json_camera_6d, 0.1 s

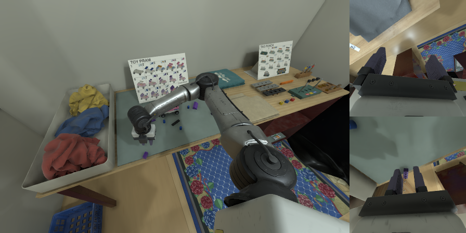R -136 121 579, 0 68 74, 100 -1 1, 27. L -354 502 -77, 0 68 73, 36 -68 64, 94. Head -69 47. Camera 593, 0 -68 -73
{"right": {"position": [-0.136, 0.121, 0.579], "rotation": [-0.013, -0.736, 0.676, 1.000, -0.012, 0.006], "gripper": 0.027}, "left": {"position": [-0.354, 0.502, -0.077], "rotation": [-0.931, -0.266, 0.249, 0.364, -0.681, 0.635], "gripper": 0.094}, "head": [-1.198, 0.821]}

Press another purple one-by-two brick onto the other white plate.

{"right": {"position": [-0.148, 0.166, 0.574], "rotation": [0.200, -0.715, 0.670, 0.980, 0.147, -0.136], "gripper": 0.027}, "left": {"position": [-0.354, 0.502, -0.077], "rotation": [-0.932, -0.266, 0.248, 0.364, -0.682, 0.635], "gripper": 0.094}, "head": [-1.198, 0.821]}
